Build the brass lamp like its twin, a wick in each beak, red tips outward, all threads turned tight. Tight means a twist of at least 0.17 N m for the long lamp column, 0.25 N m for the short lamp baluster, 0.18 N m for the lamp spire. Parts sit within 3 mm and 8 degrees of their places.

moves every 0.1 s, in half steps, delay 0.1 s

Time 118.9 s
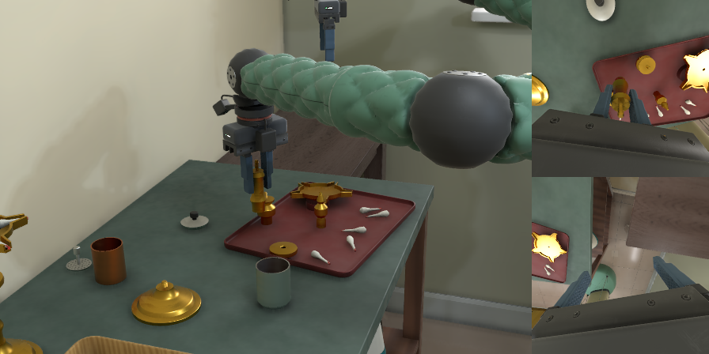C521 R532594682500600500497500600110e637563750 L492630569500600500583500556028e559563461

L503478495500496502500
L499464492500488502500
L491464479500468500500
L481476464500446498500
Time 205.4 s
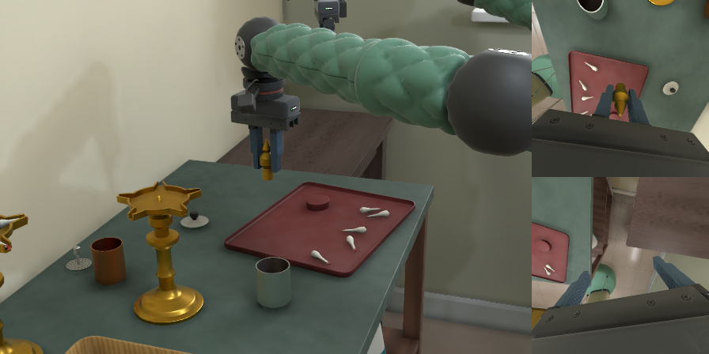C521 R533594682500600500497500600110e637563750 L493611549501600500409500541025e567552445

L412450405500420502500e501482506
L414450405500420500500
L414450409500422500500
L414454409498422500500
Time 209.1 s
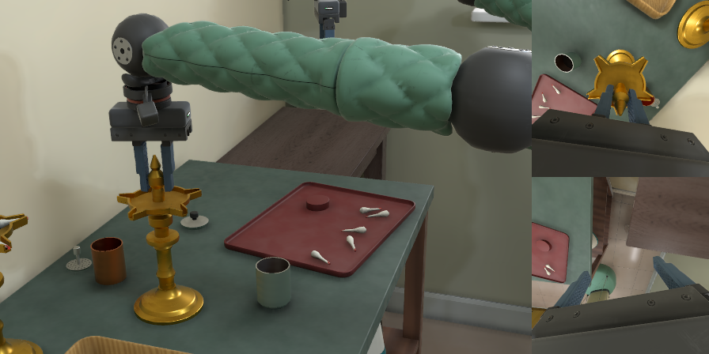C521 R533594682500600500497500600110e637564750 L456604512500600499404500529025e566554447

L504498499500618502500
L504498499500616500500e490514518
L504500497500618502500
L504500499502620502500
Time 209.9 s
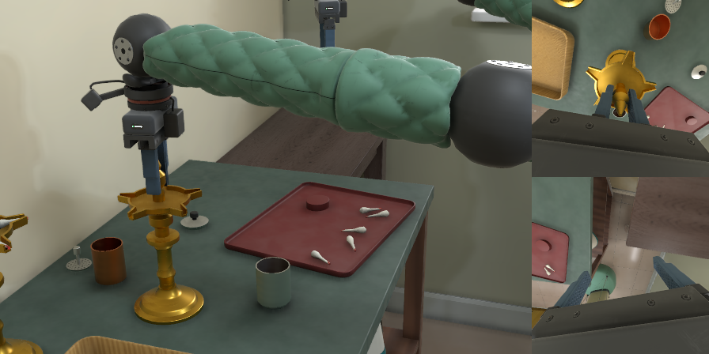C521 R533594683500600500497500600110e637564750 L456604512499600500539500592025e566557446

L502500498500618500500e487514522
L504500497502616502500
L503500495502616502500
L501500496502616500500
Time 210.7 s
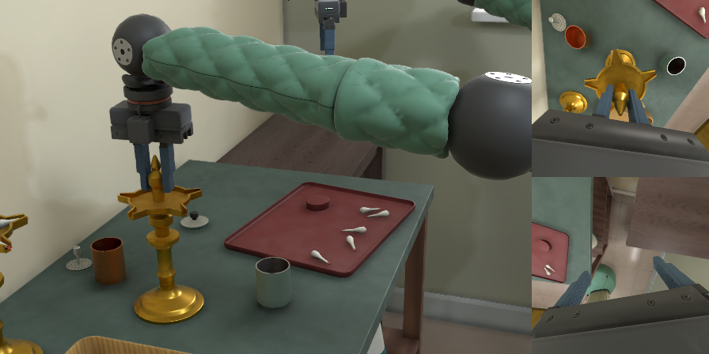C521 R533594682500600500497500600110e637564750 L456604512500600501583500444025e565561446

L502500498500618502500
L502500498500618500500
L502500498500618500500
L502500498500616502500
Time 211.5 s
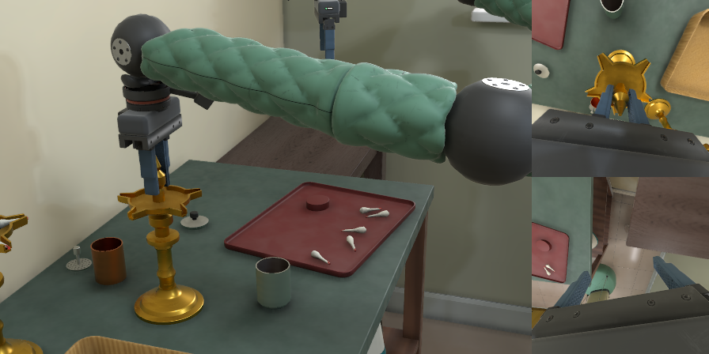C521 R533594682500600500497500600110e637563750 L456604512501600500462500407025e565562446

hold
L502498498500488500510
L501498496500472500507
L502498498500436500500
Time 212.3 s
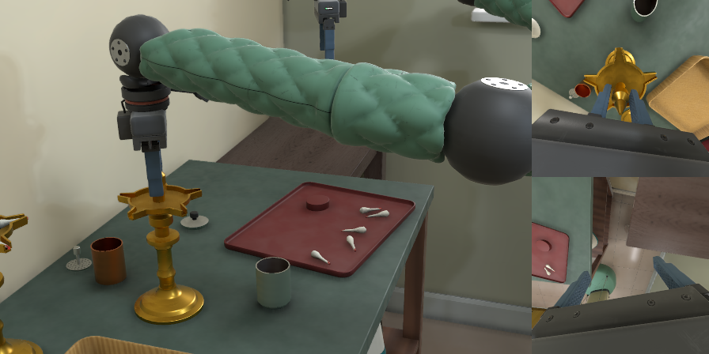C521 R533594682500600500497500600110e637564750 L456605512501600500533500405032e565560446

L504496497500382500500
L504498497500382500500
L502496498500382500500
L502496498500384500500
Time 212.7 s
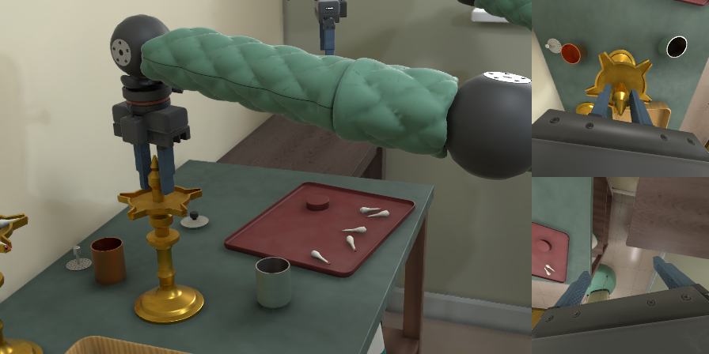C521 R533594682500600500497500600110e637564750 L456604512501600500592500461032e565560446

L504496499500382500500
L504498499500384500500
L502498498500384500500e491494521
L502498498500382500500
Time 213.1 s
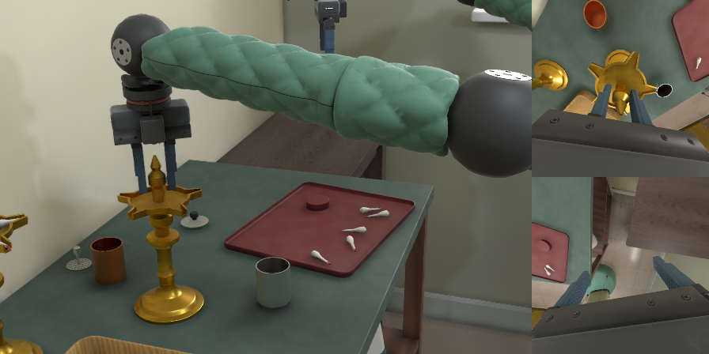C521 R533594682500600500497500600110e637564750 L456604512500600500591500542032e566558446

L504496497500386500500
L504496497500384500500
L502496498500384500500
L502496500500382500500
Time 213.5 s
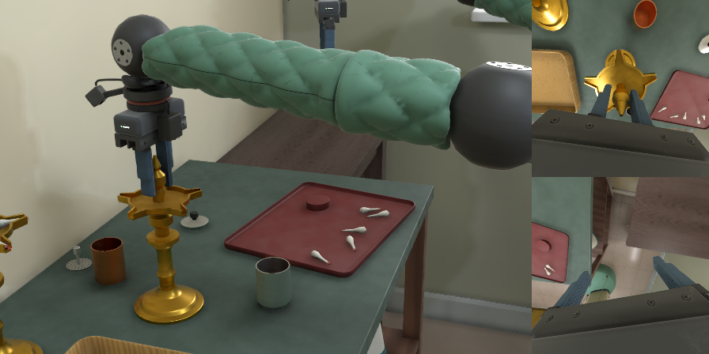C521 R533594682500600500497500600110e637564750 L456604512500600500530500595032e566556446

L504498499500382498500
L504498497500382498500
L504498497500384500500
L504496497500384500500e493496519
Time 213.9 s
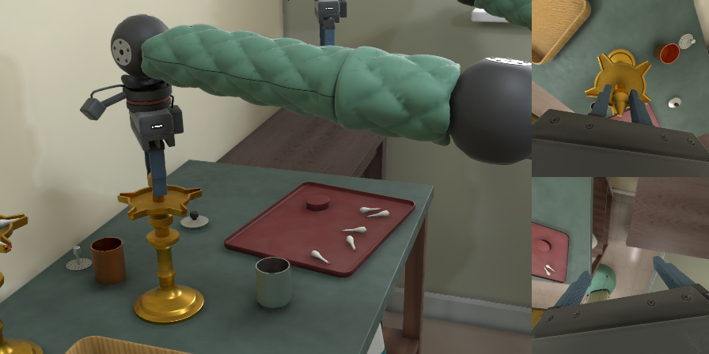C521 R533594682500600500497500600110e637564750 L456604512501600500450500586032e566555446

L504496497500384500500
L502496498500384500500
L502496500500384500500
L502498498500384500500
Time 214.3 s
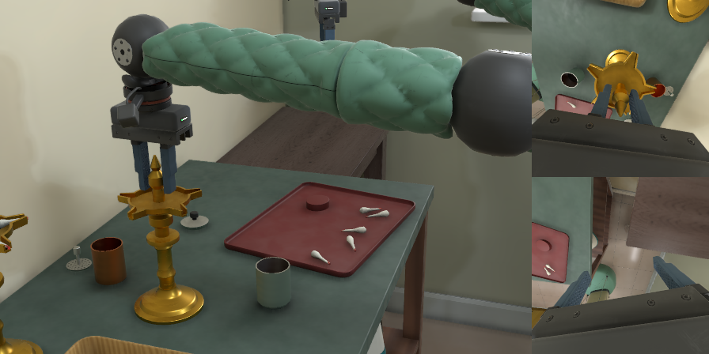C521 R533594682500600500497500600110e637564750 L456604512500600500402500521032e567553447

L504498497500386500500
L504498497500398500500
L502496498500414500468e491494523
L502496498502446500500
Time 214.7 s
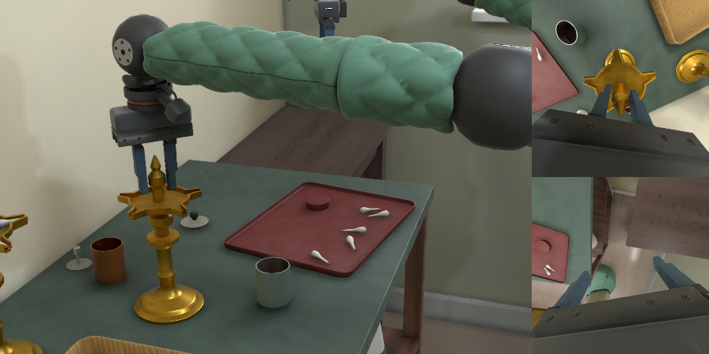C521 R533594682500600500497500600110e637564750 L456604512500600500415500447032e567551447

L504496497502478500500
L504498497500494500500
hold
hold
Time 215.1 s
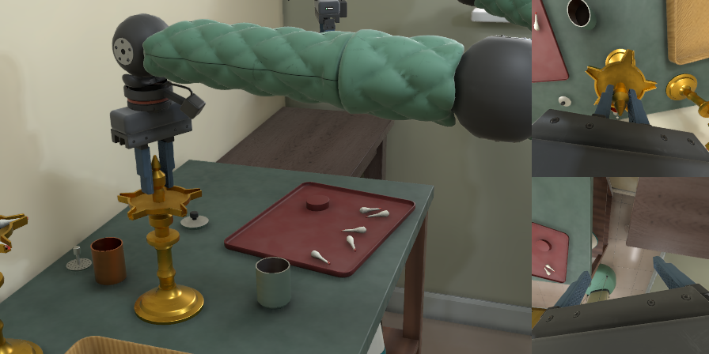C521 R533594682500600500497500600110e637563750 L456604512500600500425500433025e567550447

hold
hold
L504498497500546500500
L504498497500592500500
L503498495500616500500
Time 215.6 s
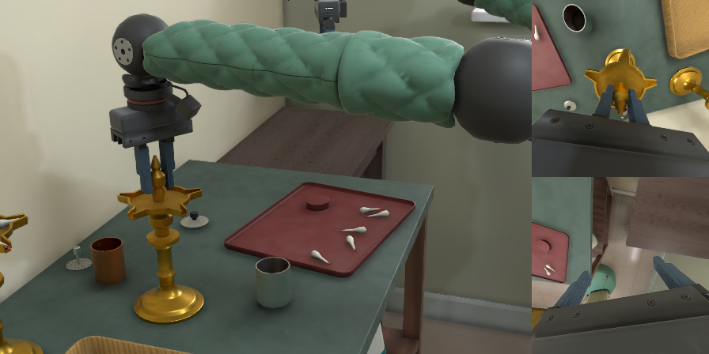C521 R533594682500600500497500600110e637564750 L456604512500600500409500459025e567551447

L503498495500616500500
L502498498500616502500
L502498498500616502500
L502498498500618502500
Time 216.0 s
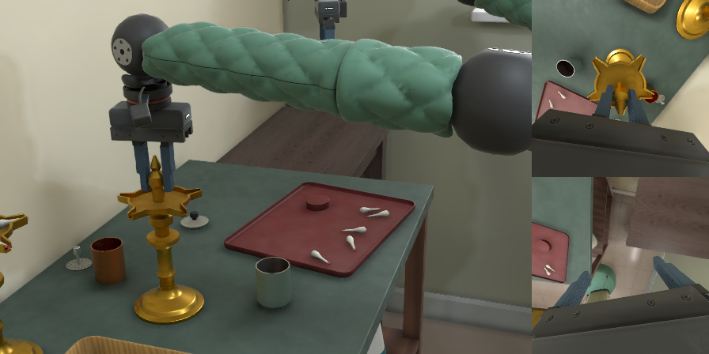C521 R533594682500600500497500600110e637563750 L456604512500600500408500540025e566554446

L502498498500618502500
L502498498500618502500
L502498498500616502500e490512518
L502498498500616502500
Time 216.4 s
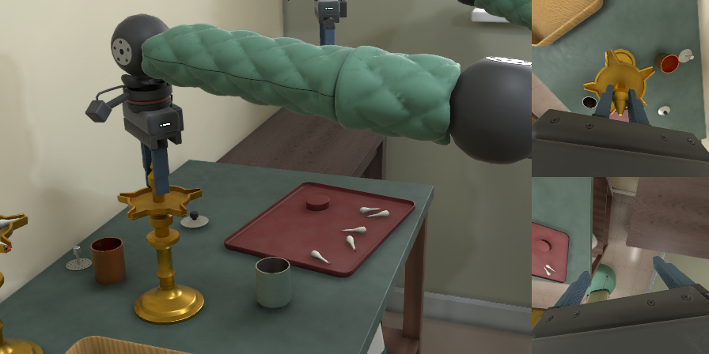C521 R533594682500600500497500600110e637563750 L456604512501600500468500595025e566556446

L502498498500618502500
L502498498502616502500
L502498498502616502500
L502498498502616502500
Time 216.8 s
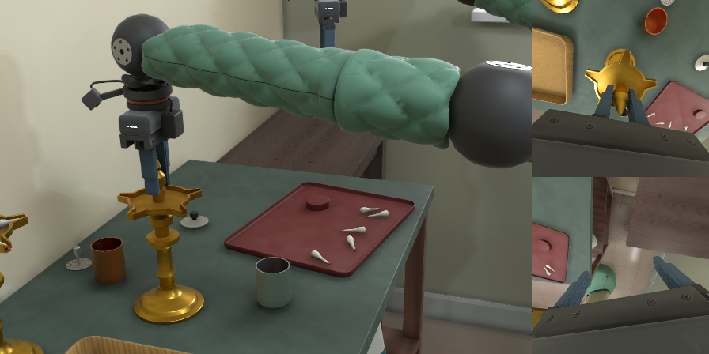C521 R533594682500600500497500600110e637563750 L456604512500600499558500581025e566557446

L502498498502614502500
L502498498502614502500
L502498498502618502500e488512518
L502498498502618502500
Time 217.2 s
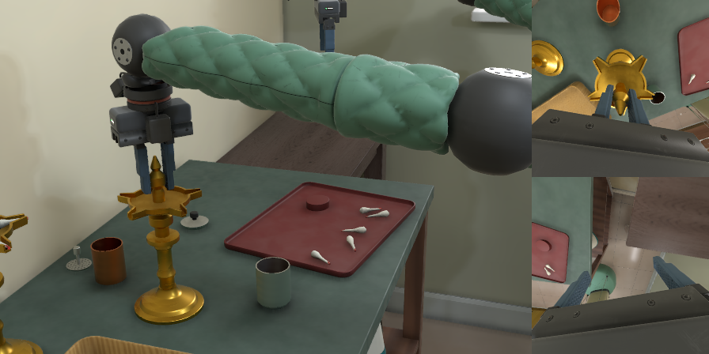C521 R533594682500600500497500600110e637563750 L456604512500600499599500513025e566559446

L502498500502618500500
L502498500502618500500
L502498500502618500500
L502498498502616500500
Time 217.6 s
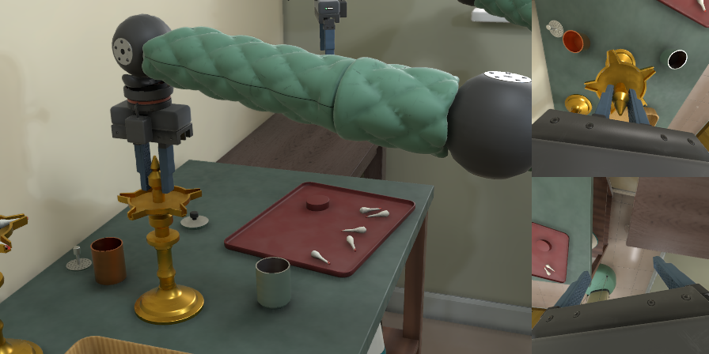C521 R533594682500600500497500600110e637563750 L456604512500600500582500443025e565560446

L504498497502616500500
L504498497502618500500e489508520
L504498497500620500500
L504498497500616500500
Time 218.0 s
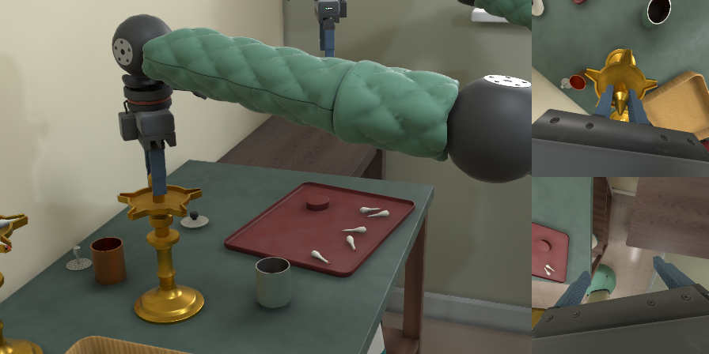C521 R533594683500600500497500600110e637564750 L456604512500600500503500400025e565561446

L502498498500606500500
L502498498500572500500
hold
hold
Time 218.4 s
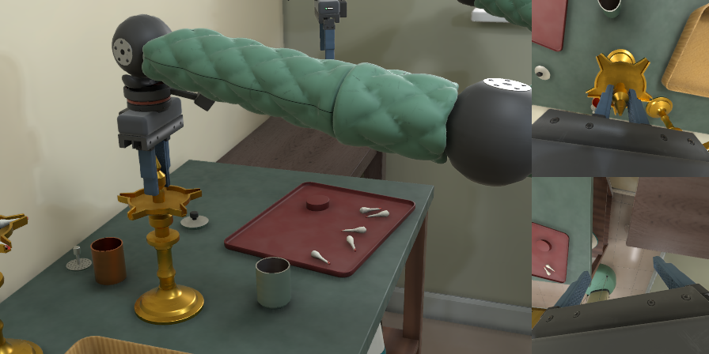C521 R533594682500600500497500600110e637564750 L456604512500600500462500407025e565562446

L504498497500500500500
L504498497500498500510
L504498497500488500507
L502498498500472500500
L502498498500438500500
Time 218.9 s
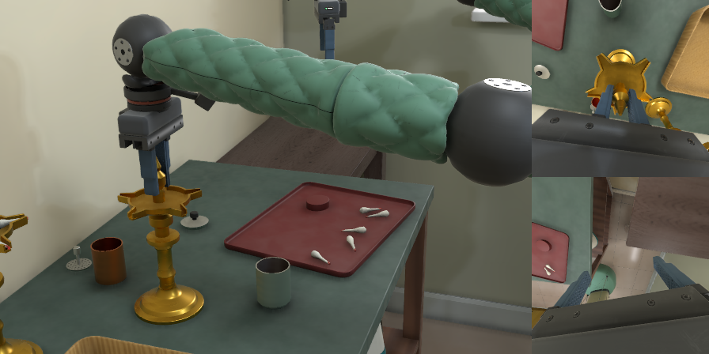C521 R533594682500600500497500600110e637564750 L456604512500600500471500404025e565562446

L504498497500404500500
L504498497502386500500
L502496498502384500500e491500520
L502496498500384500500
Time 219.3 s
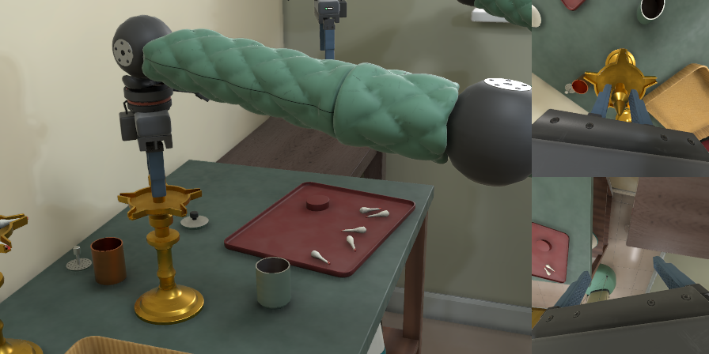C521 R533594682500600500497500600110e637564750 L456605512500600500543500410032e566561446

L504496499500384500500
L504496499502384500500
L502496498502384500500
L502496498500382500500e491498521
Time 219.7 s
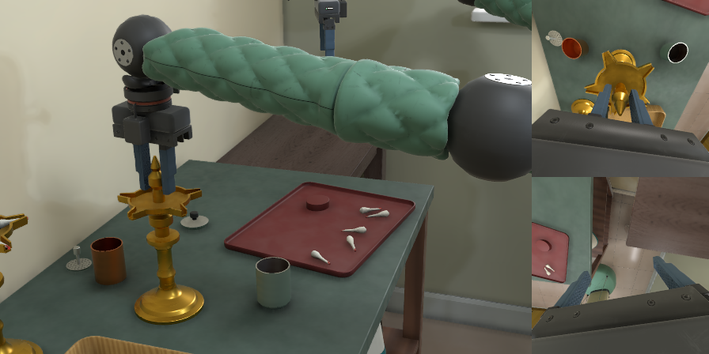C521 R533594682500600500497500600110e637563750 L456604512500600500596500471032e566560446

L504498499500384500500
L504496499500384500500
L504498497502384500500
L502498498502384500500
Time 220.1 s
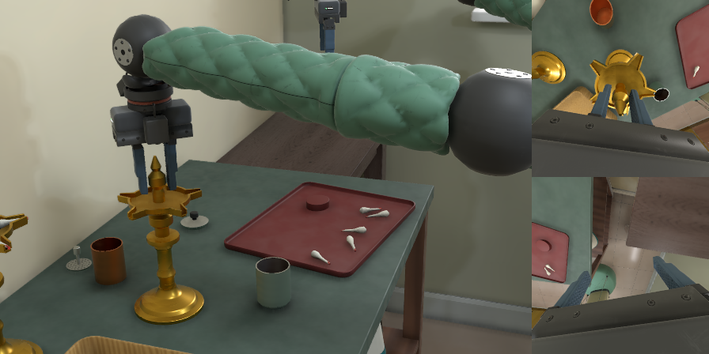C521 R533594683500600500497500600110e637563750 L456604512500600500586500551032e566559446

L502498498500384500500e491498521
L502496498500382498500
L504496497500382500500
L504496497500384500500
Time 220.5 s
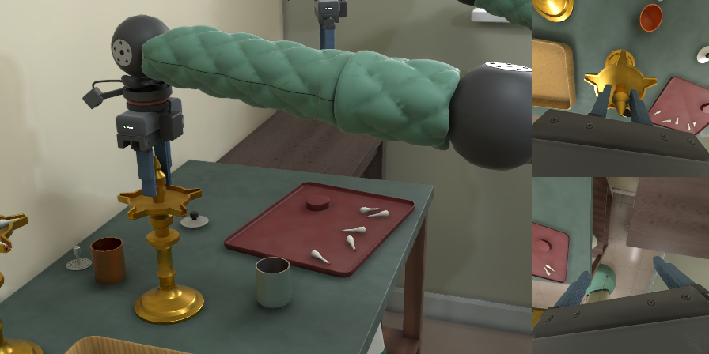C521 R533594683500600500497500600110e637563750 L456605512500600500520500598032e566557446

L504496497500382500500
L502496498500382500500e489498524
L502498498500384500500
L502498500502386500500
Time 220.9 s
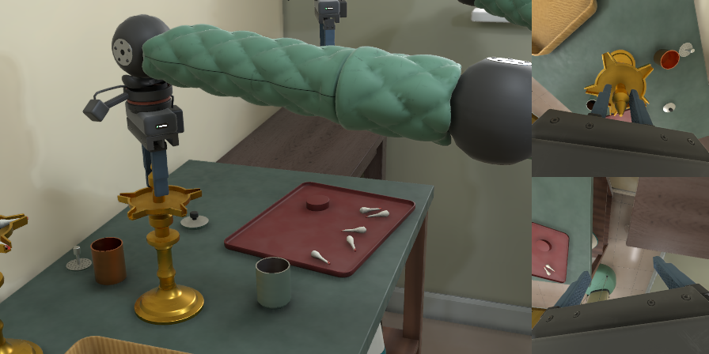C521 R533594682500600500497500600110e637564750 L456604512500600500441500581032e566555446

L504498499502382500500
L504498497500384500500
L504496497500382498500e491494523
L502496498500382498500
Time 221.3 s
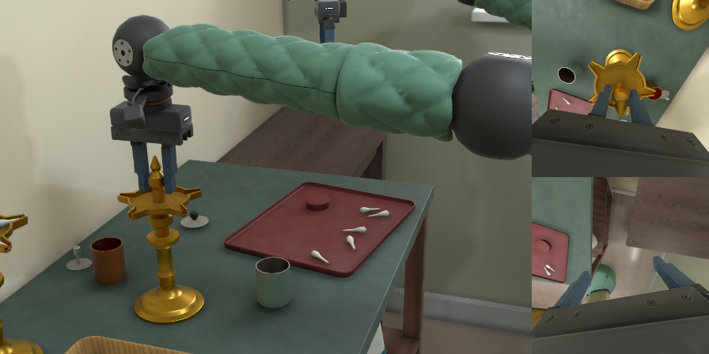C521 R533594682500600500497500600110e637564750 L456605512500600500401500511032e567553446

L502496498500386500500
L504498497500398500500
L504496497500412500468
L504496497500446500500
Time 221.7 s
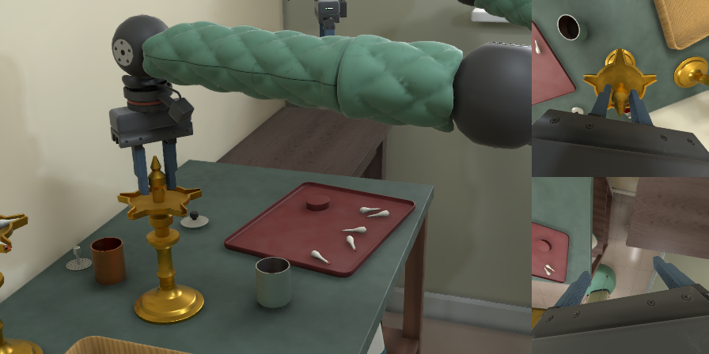C521 R533594682500600500497500600110e637563750 L456604512500600500419500441032e567551447

L502498498500478500500
hold
hold
hold
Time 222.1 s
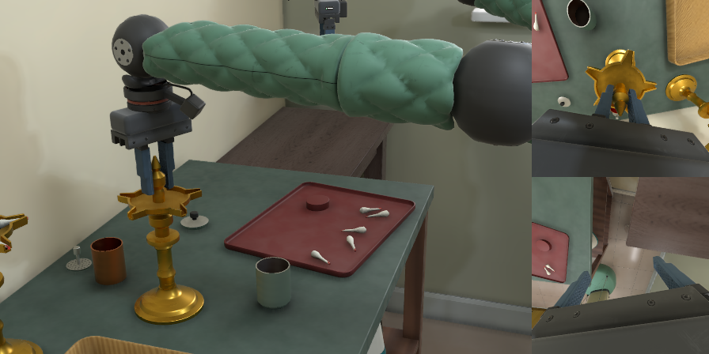C521 R533594682500600500497500600110e637563750 L456604512500600500426500433025e567551447

hold
L502498498502546500500
L502498498500592500500
L502498498500616502500
L502498498502618500500
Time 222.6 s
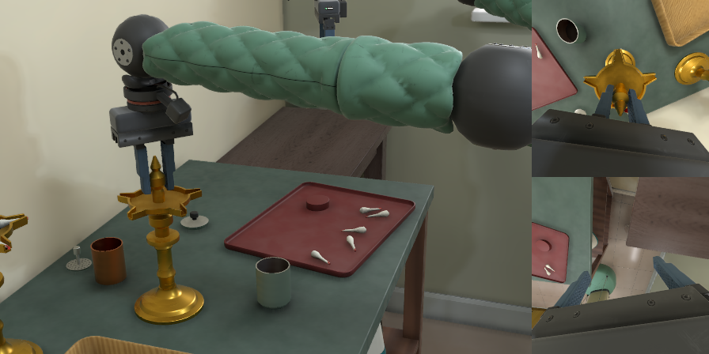C521 R533594682500600500497500600110e637563750 L456604512500600500403500477025e567553447

L502498498500620500500e489516520
L504498497500618502500
L502498498500618502500
L502498498500616500500
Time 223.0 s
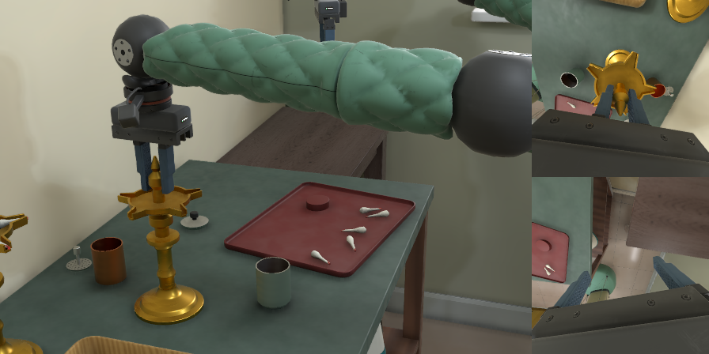C521 R533594683500600500497500600110e637564750 L456604512500600500425500566025e566554446

L502498498500618502500
L502498498500616502500
L502498498500616502500
L502498498500618502500
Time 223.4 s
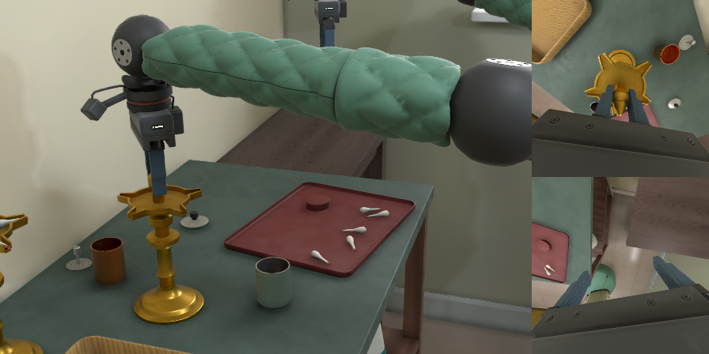C521 R533594682500600500497500600110e637564750 L456605512500600500489500599025e566557446

L502498498500616502500e490512518
L502498498500614502500
L502498498500616502500
L502498498500616502500
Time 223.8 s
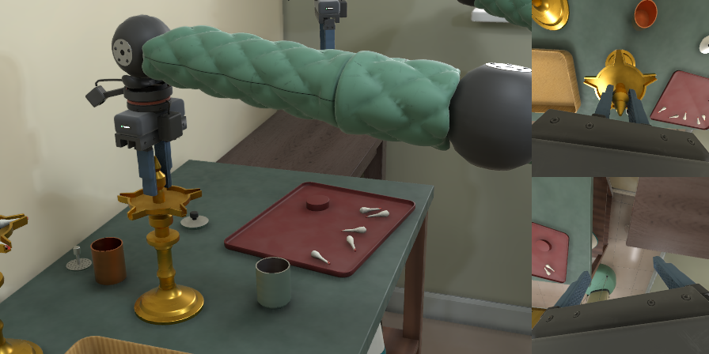C521 R533594683500600500497500600110e637564750 L456605512500600500573500568025e566558446

L502498498500620502500
L502498498500616502500
L502498498500618502500
L502498498500616502500
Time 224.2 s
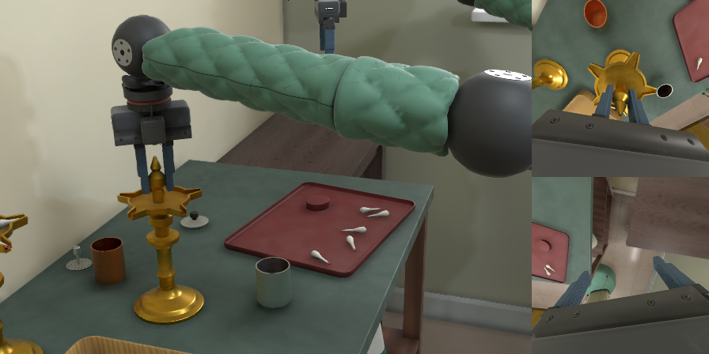C521 R533594682500600500497500600110e637564750 L456605512500600500600500501025e566560446

L502498498500614502500e490508518
L502498498500616502500
L502498498500618500500
L502498498500618500500
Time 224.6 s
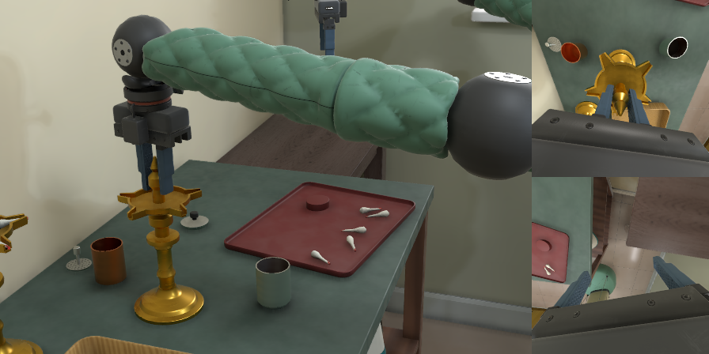C521 R533594682500600500497500600110e637564750 L456605512500600500561500421025e565560446

L502498498502618502500
L502498498502616500500
L502498498500618500500
L504498497500608502500
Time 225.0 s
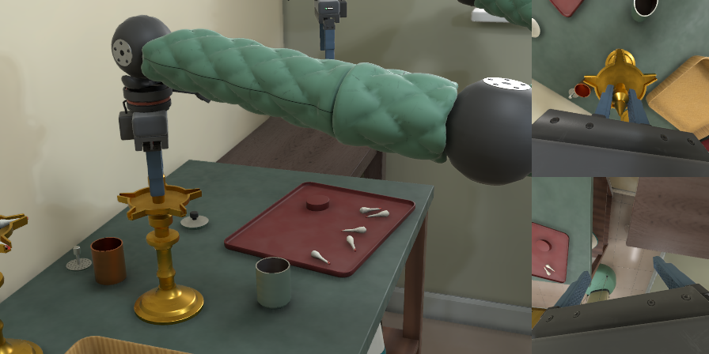C521 R533594682500600500497500600110e637564750 L456605512500600500482500402025e565562446

L502498498502570502500
L502498498500528500500
hold
hold
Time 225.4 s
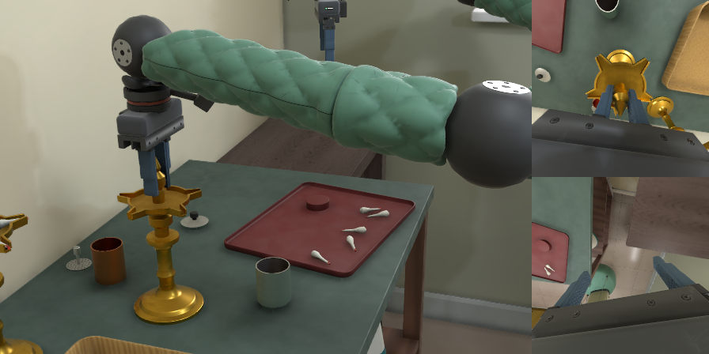C521 R533594683500600500497500600110e637564750 L456605512500600500462500408025e565562446

hold
hold
L502498498502488500510
L502498498502470500507
L504498497500436500500e491498520
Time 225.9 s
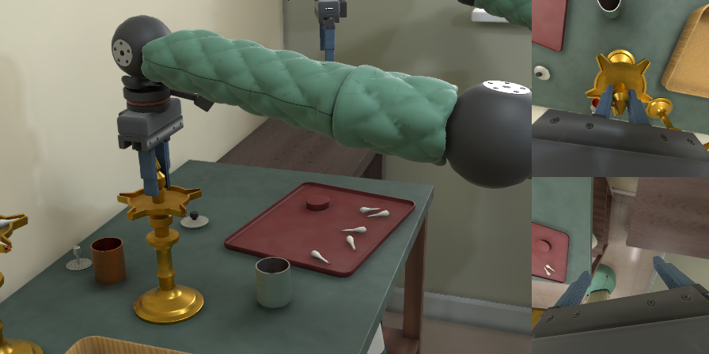C521 R533594682500600500497500600110e637564750 L456605512500600500471500404035e565562446

L504498499500404500500
L504494499500386500500
L504496499502384500500
L502496498502382500500
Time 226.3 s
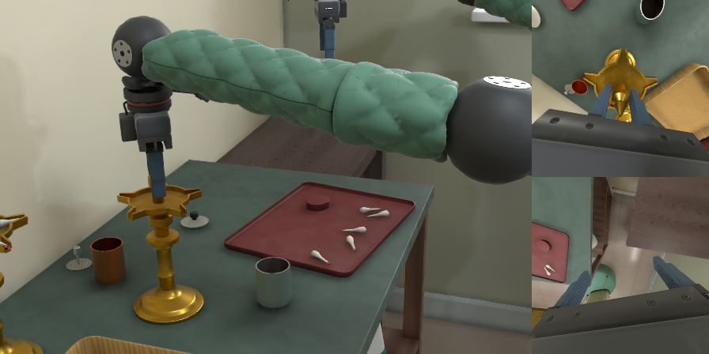C521 R533594682500600500497500600110e637564750 L456605512500600500542500409032e565561446

L502498498500382500500
L502496498500386500500
L504496499500384500500e493496519
L504496497500382500500
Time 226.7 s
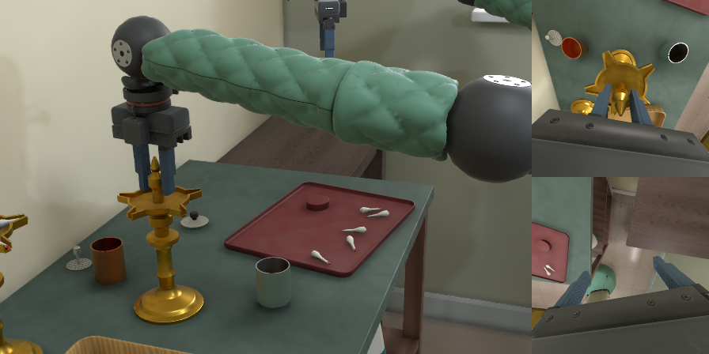C521 R533594682500600500497500600110e637564750 L456605512500600500595500470032e566560446

L504496497500382500500
L502498498500384500500
L502498498502384500500
L502498500502382500500
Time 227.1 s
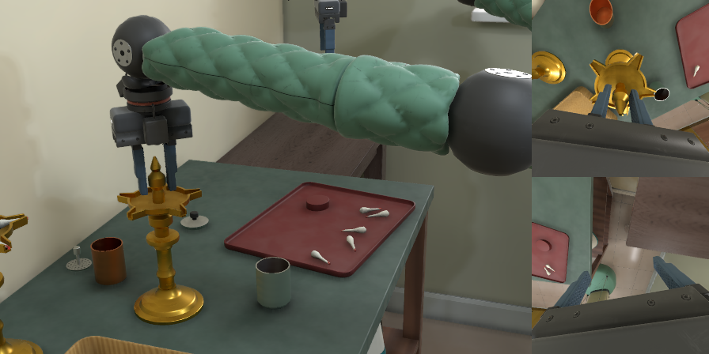C521 R533594682500600500497500600110e637564750 L456605512500600500586500551032e566559446

L504498497500382500500
L504496499500384500500e489496522
L504496497500384500500
L504496497500382500500
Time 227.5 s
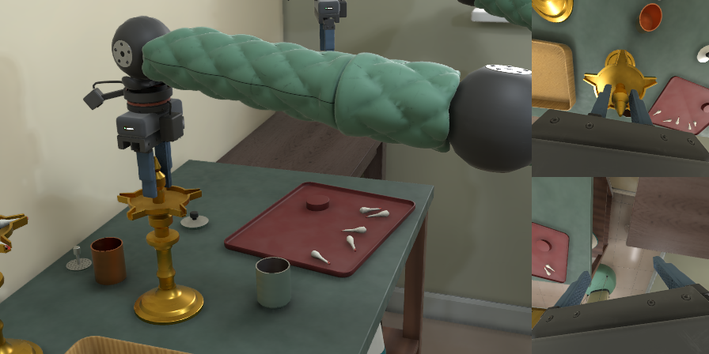C521 R533594682500600500497500600110e637563750 L456605512500600500520500598032e566557446

L502498498500382500500
L502496498500384500500
L502496498500382500500
L504498497502382500500e491498520
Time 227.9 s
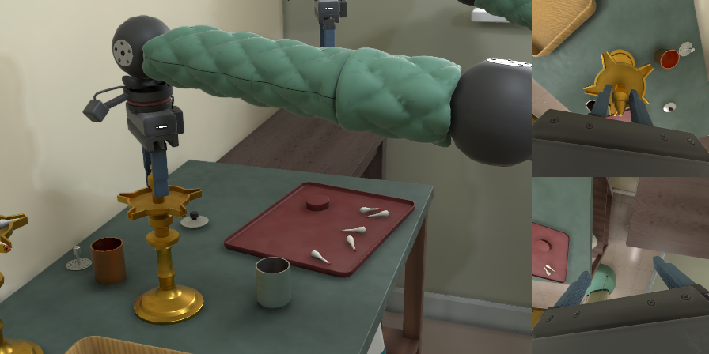C521 R533594682500600500497500600110e637563750 L456605512500600500441500580032e566556446

L504498499502384500500
L504496497500384498500
L502496500500384498500
L502496498500386500500
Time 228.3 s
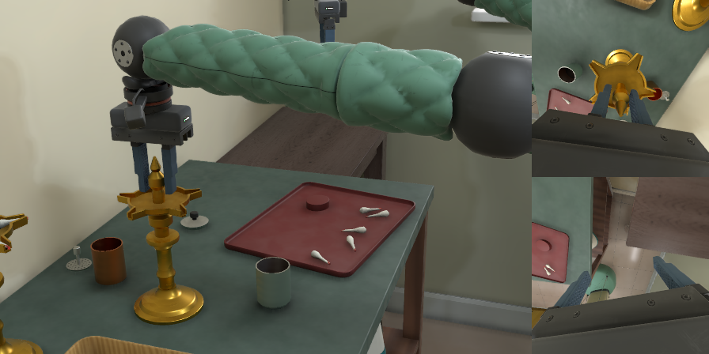C521 R533594682500600500497500600110e637564750 L456605512500600500401500511032e566554447

L502496498500384500500
L504498497500394500500e491496521
L504498497500414500468
L504496497500446500500
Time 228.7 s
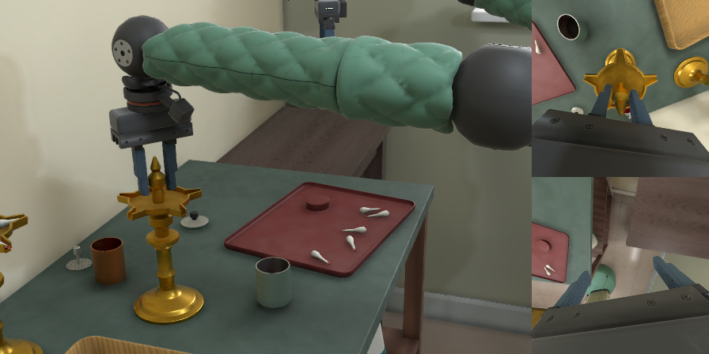C521 R533594682500600500497500600110e637563750 L456605512500600500419500441032e567551447

L504496497502478500500
hold
hold
L502498498500500500500
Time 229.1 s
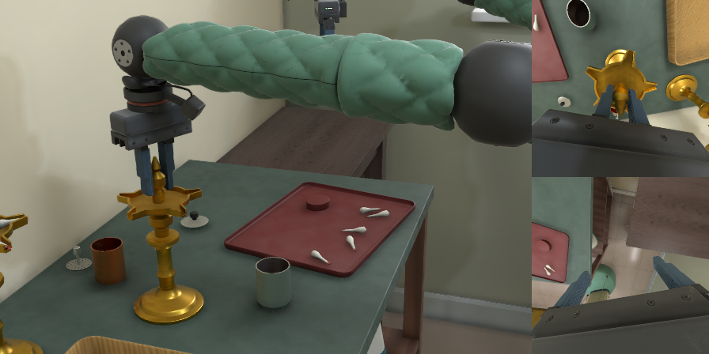C521 R533594682500600500497500600110e637563750 L456605512500600500425500433025e567551447

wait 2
L502498498500546500500
L502498498500592500500
L504498497500614502500
L504500497500616502500
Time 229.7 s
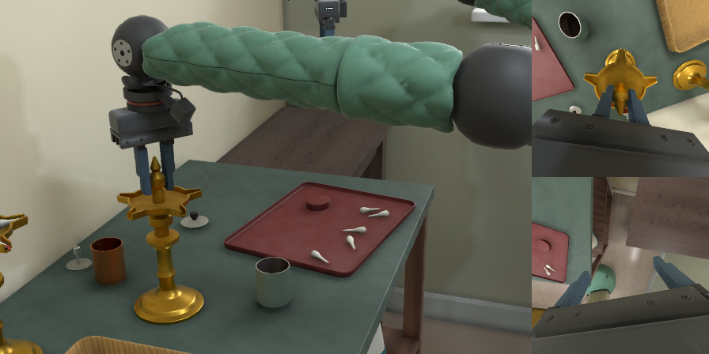C521 R533594682500600500497500600110e637563750 L456605512500600500405500469025e567553446

L502500498500618500500
L502500500500614502500
L502500500500586502500
L502500498500556500500
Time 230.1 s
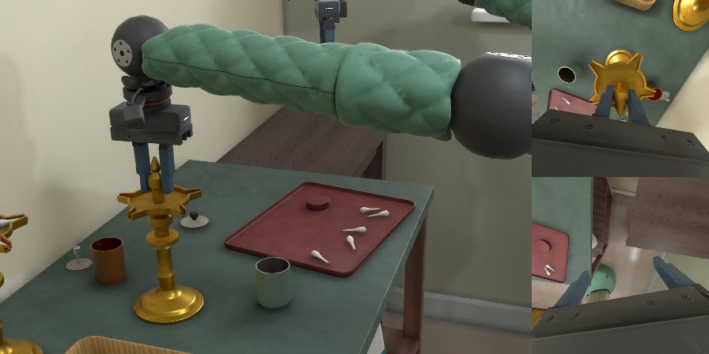C521 R533594682500600500497500600110e637563750 L456605512500600500414500552025e566555446

L504500497500540502500
L504502497500540502500
L502502498500538500500e493506519
L502502500500538500500
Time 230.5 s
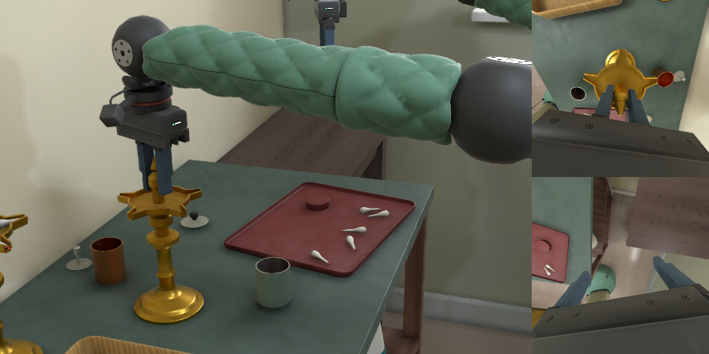C521 R533594683500600500497500600110e637563750 L456605512500600500430500571025e566555446

L504498497500488500500
hold
hold
hold
